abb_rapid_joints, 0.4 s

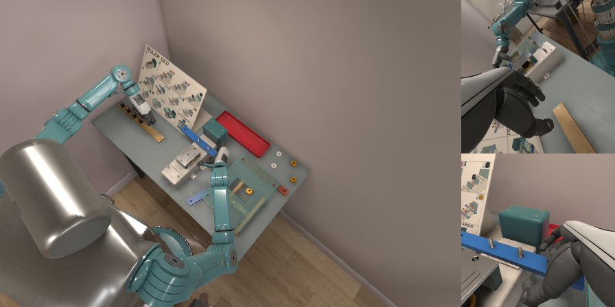R joints 27 21 -36 93 21 -42 59, 557 -72 72, 18 62 -77, 98 -16 10, 38, tips 14 10 115, 15 84 116, 6 44 68. L joints 58 32 -35 63 85 -98 -84, 519 254 135, 0 0 -100, 20 98 0, 34, tips 15 -22 124, 24 -72 125, 6 -72 125. Torso joints 344. Base. Camera 111 -334 1120, 41 16 -90, 49 -87 7
T_ROB_R: MoveAbsJ [27.1,21.4,-35.9,93.3,21.4,-42.5,59.4], vmax, fine, tool0;
T_ROB_R: g_MoveTo 38.4;
T_ROB_R: Set_thumb [14.1,10.4,114.8];
T_ROB_R: Set_index [14.6,83.7,116.5];
T_ROB_R: Set_middle [6.3,44.0,68.1];
T_ROB_L: MoveAbsJ [58.1,32.2,-35.5,62.9,84.8,-98.3,-84.0], vmax, fine, tool0;
T_ROB_L: g_MoveTo 34.4;
T_ROB_L: Set_thumb [14.9,-22.4,123.9];
T_ROB_L: Set_index [23.8,-71.7,125.4];
T_ROB_L: Set_middle [6.3,-71.8,125.0];
Set_torso [344.2];
Set_base [0.0,0.0,0.0];

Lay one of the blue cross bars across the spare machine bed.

T_ROB_R: MoveAbsJ [27.1,21.3,-35.9,93.2,21.4,-42.5,59.4], vmax, fine, tool0;
T_ROB_R: g_MoveTo 48.2;
T_ROB_R: Set_thumb [17.1,3.4,124.8];
T_ROB_R: Set_index [16.1,91.4,125.8];
T_ROB_R: Set_middle [6.3,43.2,73.6];
T_ROB_L: MoveAbsJ [58.2,32.1,-35.5,62.8,84.8,-98.3,-84.1], vmax, fine, tool0;
T_ROB_L: g_MoveTo 35.0;
T_ROB_L: Set_thumb [15.0,-22.3,123.9];
T_ROB_L: Set_index [23.5,-72.2,124.7];
T_ROB_L: Set_middle [6.2,-71.9,125.0];
